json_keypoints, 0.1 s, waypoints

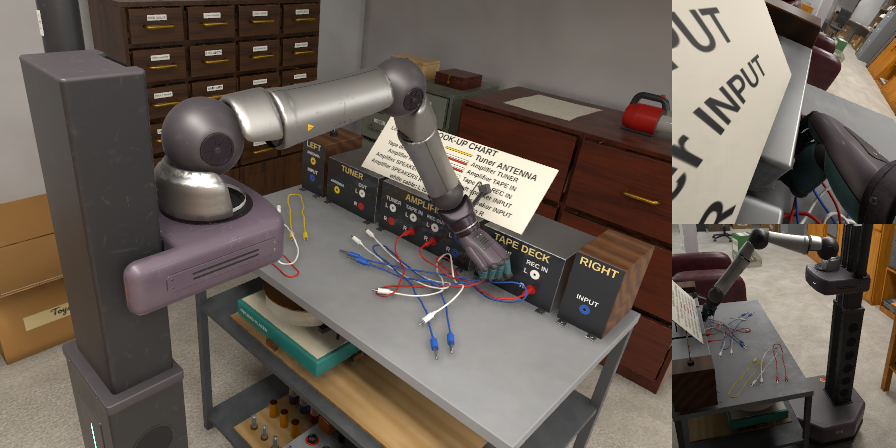R 700 -169 26, 31 -2 -95, -7 -100 0, 0, tips 15 36 106, 19 56 108, 6 45 63, -10 43 55, -22 42 51. Base. Camera -327 -666 697, 63 63 -46, 73 -68 6
{"arm": {"points": [663.1, -166.4, 140.0, 700.6, -158.7, 25.8, 699.2, -178.6, 25.8], "thumb": [14.9, 36.3, 105.7], "index": [18.6, 56.1, 108.3], "middle": [6.3, 45.3, 62.9], "ring": [-10.1, 43.3, 55.5], "little": [-22.0, 42.2, 50.6]}, "base": [0.0, 0.0, 0.000]}

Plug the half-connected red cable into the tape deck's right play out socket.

{"arm": {"points": [663.0, -167.8, 139.0, 700.0, -159.3, 24.7, 698.9, -179.7, 24.6], "thumb": [14.7, 34.3, 105.8], "index": [18.9, 58.1, 108.5], "middle": [6.3, 44.6, 62.7], "ring": [-10.3, 43.6, 55.3], "little": [-21.6, 42.2, 50.5]}, "base": [0.3, 0.0, 0.000]}
